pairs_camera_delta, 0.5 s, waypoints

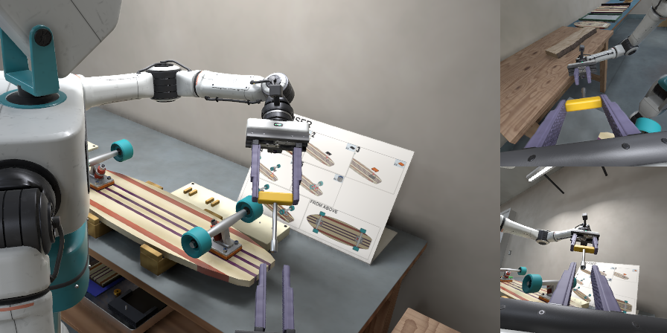R 43 190 885, 4 -75 66, 100 8 4, 30. L 50 58 982, -5 88 -47, -100 -7 -4, 68. Base. Camera 748, 8 -89 -44

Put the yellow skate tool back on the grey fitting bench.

R: position x=+2 y=-44 z=+38 rotation rx=-0.3 ry=+0.1 rz=-0.4 | L: position x=+0 y=+0 z=+0 grip=-10 | base forward=+0 left=+0 turn_left=+0.0
